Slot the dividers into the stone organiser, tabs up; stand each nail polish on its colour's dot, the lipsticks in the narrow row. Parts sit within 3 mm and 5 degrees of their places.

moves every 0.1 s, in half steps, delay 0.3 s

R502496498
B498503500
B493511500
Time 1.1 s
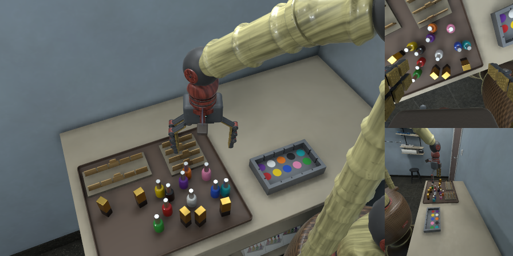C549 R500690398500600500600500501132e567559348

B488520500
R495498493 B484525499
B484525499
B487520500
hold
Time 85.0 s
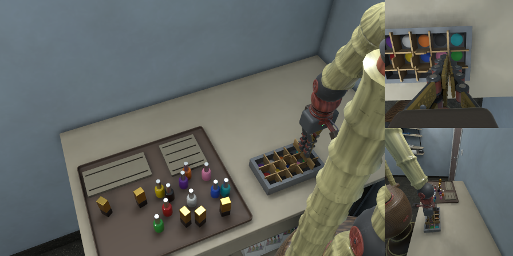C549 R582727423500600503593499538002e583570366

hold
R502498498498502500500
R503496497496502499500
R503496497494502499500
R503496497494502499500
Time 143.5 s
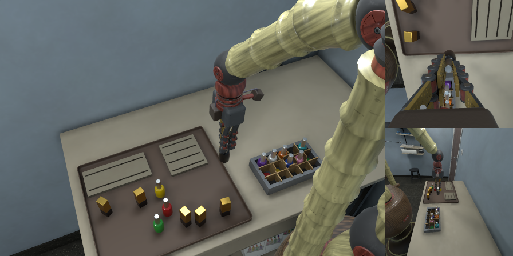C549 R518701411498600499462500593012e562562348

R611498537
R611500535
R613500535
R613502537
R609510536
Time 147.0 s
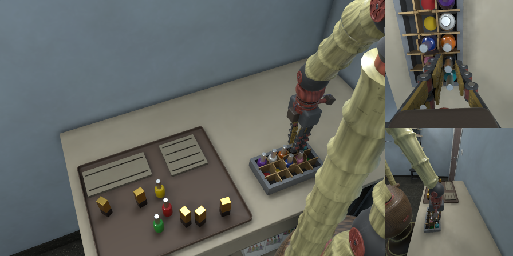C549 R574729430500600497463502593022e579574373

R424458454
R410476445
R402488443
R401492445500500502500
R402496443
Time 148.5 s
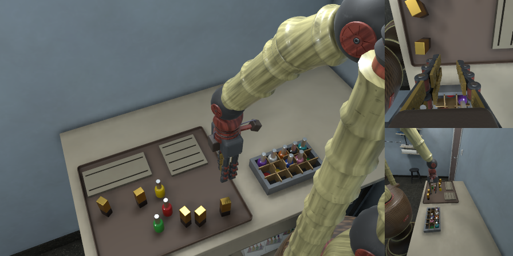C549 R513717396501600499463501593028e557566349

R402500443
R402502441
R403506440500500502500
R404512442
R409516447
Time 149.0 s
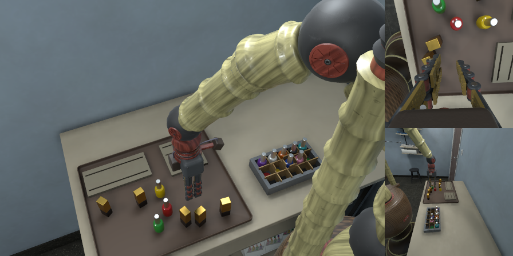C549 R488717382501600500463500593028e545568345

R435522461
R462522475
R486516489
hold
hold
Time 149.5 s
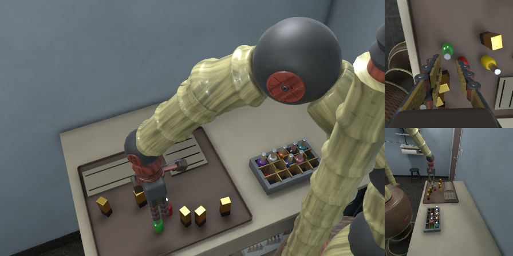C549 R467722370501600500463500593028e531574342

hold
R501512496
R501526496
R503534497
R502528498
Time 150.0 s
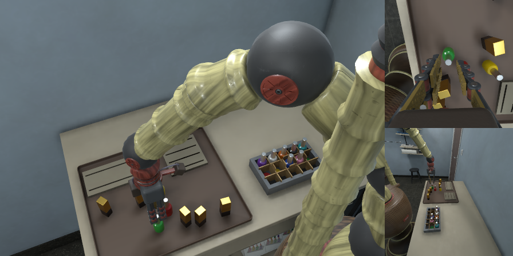C549 R466723369500600500463500593028e529575342

R502518498500500502500
R502504498
hold
R502494498502500500480
hold
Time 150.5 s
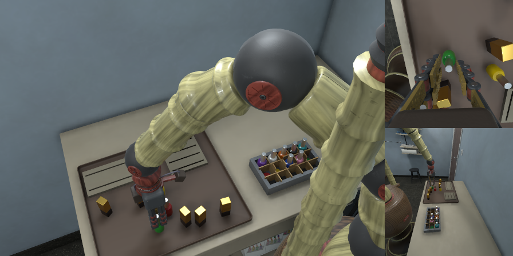C549 R466730369500600499463501593028e525579344

hold
hold
hold
hold
hold
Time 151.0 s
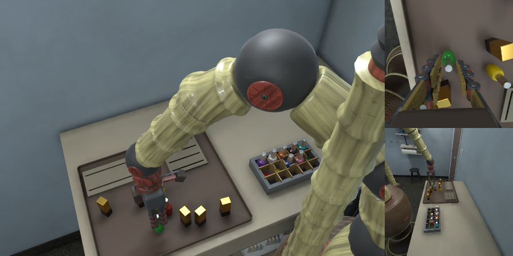C549 R466730369499600500463500593025e525579344

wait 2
R502496498500500500495
hold
R502488498
R500478498
R500460498
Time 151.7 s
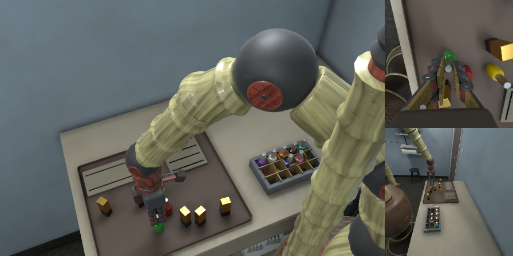C549 R466730369500600500463500593012e525579344

R504444499
R512420503
R521402507
R541398517
R565408529
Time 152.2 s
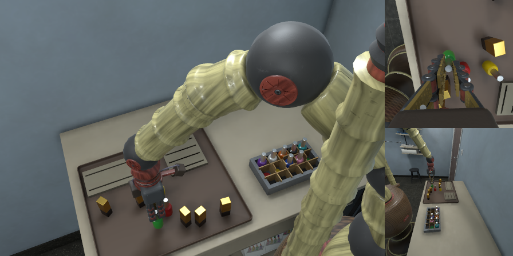C549 R466722369499600500463500593012e529575342

R586430537
R597448544
R605468546
R606480548
R608490547
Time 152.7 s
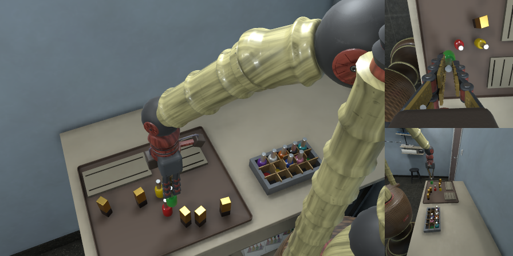C549 R480701375498600500463500593012e548564338

R608494549
R610498547
R610498547
R610498547
R610498549
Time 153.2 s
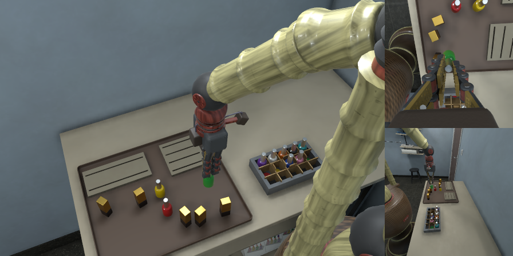C549 R506697388498600499463500593012e563559336

R610500547
R610498547
R610498547
R610498549
R610500547
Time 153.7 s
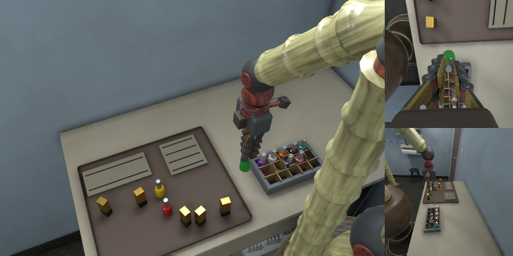C549 R533698400498600499463500593012e573558335

R610500547
R610502547
R610506547
R608514547
R605524546
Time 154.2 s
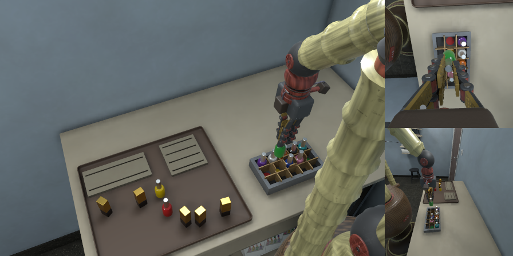C549 R559698412498600499463500593012e578558338

R588548538
R568566527
R538566513
R516548503
R503524497
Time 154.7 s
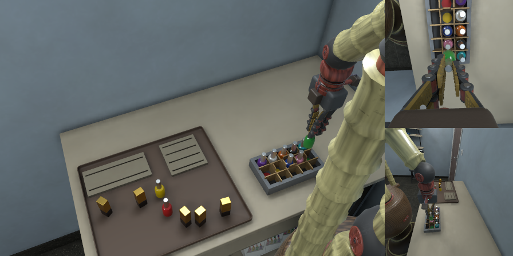C549 R583705424498600499463500593012e583561350

R501508496
hold
hold
hold
hold
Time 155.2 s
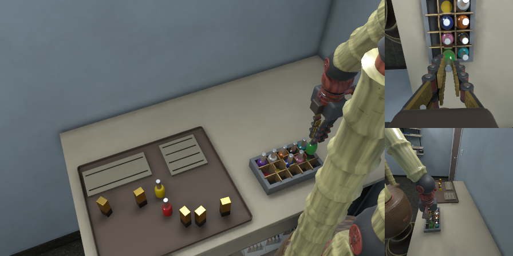C549 R586714425499600500463500593012e585565358

R500512498
R500526498
R501542496
R500548498
R501548496
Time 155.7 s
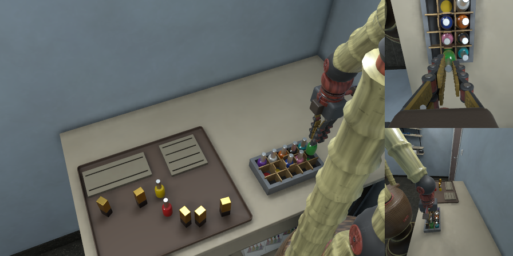C549 R586716425499600500463500593012e585566359

R500538498
R501524496
R501512496500500500510
hold
hold
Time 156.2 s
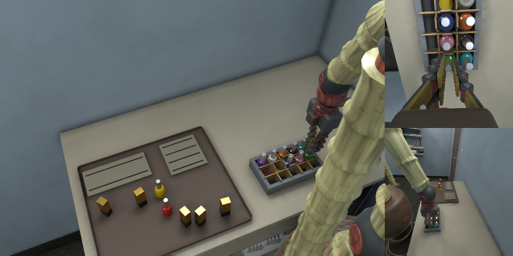C549 R586727425499600499463500593012e585571368

hold
hold
R502500498
hold
hold
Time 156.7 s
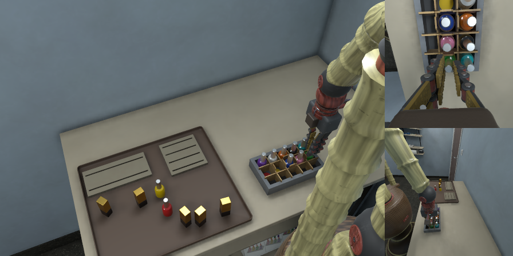C549 R586728425499600499463500593018e585572369

hold
R502480498
R497462497502500500506
R475446494
R446442484
R416456479
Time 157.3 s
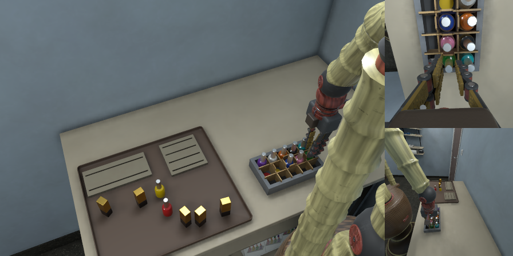C549 R586728425499600499463501593022e585572368

R397478477
R389494473498500502500
R387498475
R389496473
R389498473
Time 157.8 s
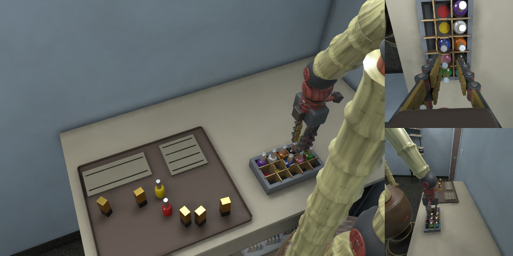C549 R571717421500600500463500593028e579566358

R389498473
R389498473
R389498473
R389498473
R387498473
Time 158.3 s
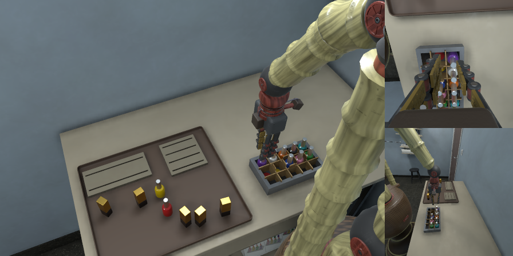C549 R543717415500600500464500593028e568566356

R387498473
R389496473
R389498473
R389498473
R390498471
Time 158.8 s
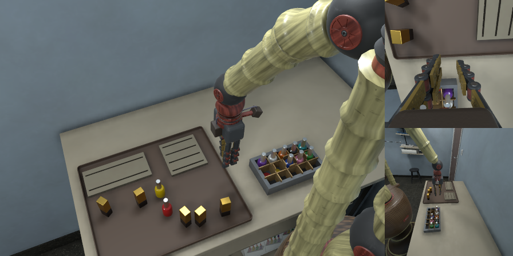C549 R515717409500600500463500593028e555568356

R390498471
R389500473
R391508474
R401518476
R431526481
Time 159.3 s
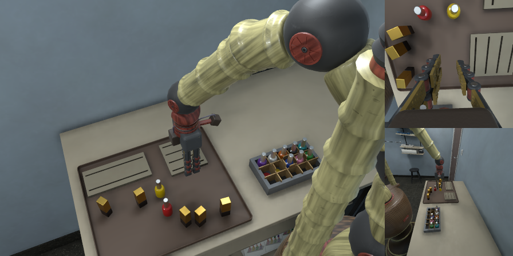C549 R487717403500600500464500593028e541573355

R461526489
R487518495
hold
hold
hold
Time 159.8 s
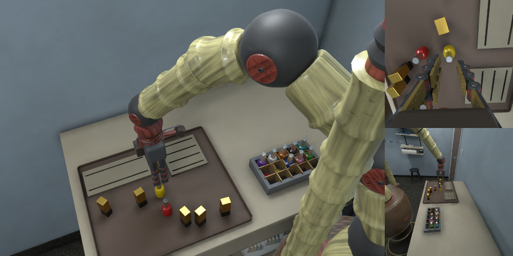C549 R466722398500600500463500593028e528580356

hold
R502512498
R502526498500498500500
R503534497
R500528498
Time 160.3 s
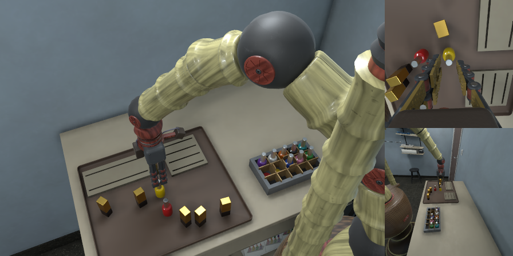C549 R465723398499600500463500593028e528581356

R503516497
hold
hold
R502494498500500500480
hold
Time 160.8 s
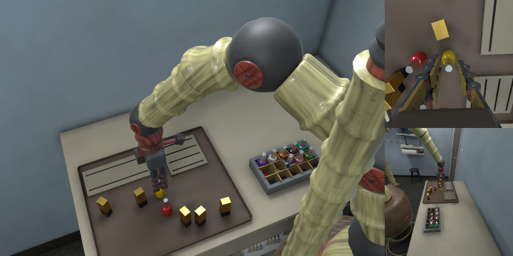C549 R465730398500600499463500593028e525584358

hold
R500498498
hold
hold
hold
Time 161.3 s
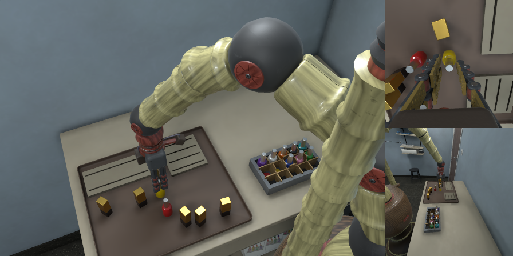C549 R465730398500600499463501593028e525584358

hold
hold
hold
R502494498
R502488498
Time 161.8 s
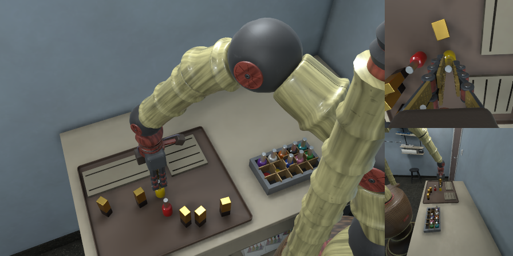C549 R465730398500600499463501593013e524584358

R502478498
R502464498
R502448498
R510426500
R522410501
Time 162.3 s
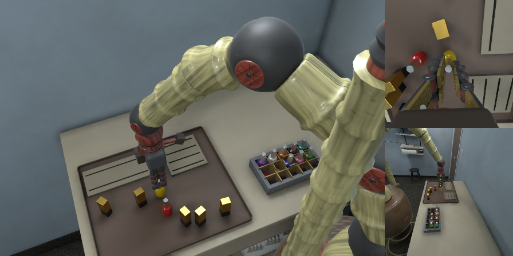C549 R465729398500600499463500593013e525583358

R548408506
R571418512
R591440516
R601456516500500498500
R607474516
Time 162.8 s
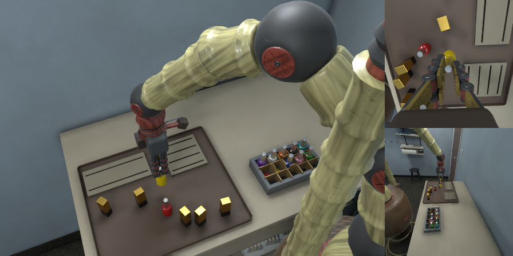C549 R469711398499600500463500593013e535574353

R609482516
R611490516
R613494517
R613496517
R613496519500502498500
